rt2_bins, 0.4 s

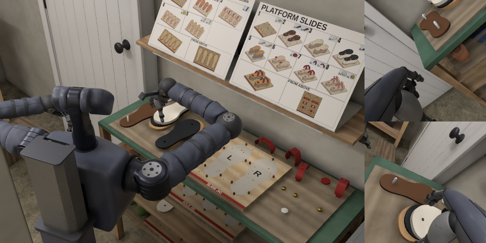R 558 -2 895, 6 2 -100, 70 71 6, 91, tips 15 -6 124, 24 99 125, 6 100 125, -10 40 67, -21 39 60. L 436 327 806, 11 9 -99, -93 37 -7, 66, tips 15 8 124, 15 -102 125, 6 -44 75, -10 -40 66, -21 -39 60. Base. Camera -837 -717 1991, 74 32 -59, 39 -92 -1

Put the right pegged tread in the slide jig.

0 163 191 113 123 130 183 15 128 128 128 128 128 128 128 128 128 128 128 128 128 128 128 117 119 73 137 96 87 79 128 128 128 128 128 128 128 128 128 128 128 128 128 128 128 128 128 128
